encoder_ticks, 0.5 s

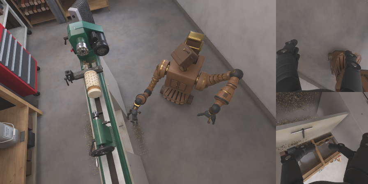R joints 34 12 103 7 -80 -54, 743 -319 114, 84 -7 -54, 34 85 41, 32, tips 0 -26 129, 23 103 129, 0 24 130, -23 103 129. L joints -2 147 114 -36 67 -76, 435 371 238, 0 0 -100, 0 -100 0, 126, tips 0 76 145, 23 -74 147, 0 -74 147, -23 -74 147. Torso joints 128. Camera 1146 98 1682, -42 -27 -87, -45 89 -6
2438,2187,3225,2130,1136,1429,32,0,-26,129,23,103,129,0,24,130,-23,103,129,2020,3719,3348,1637,2814,1184,126,0,76,145,23,-74,147,0,-74,147,-23,-74,147,128

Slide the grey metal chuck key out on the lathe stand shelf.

2596,2184,2975,2102,1072,1427,32,0,-26,129,23,103,129,0,24,131,-23,103,129,2020,3719,3349,1637,2814,1184,126,0,76,145,23,-74,147,0,-74,147,-23,-74,147,128
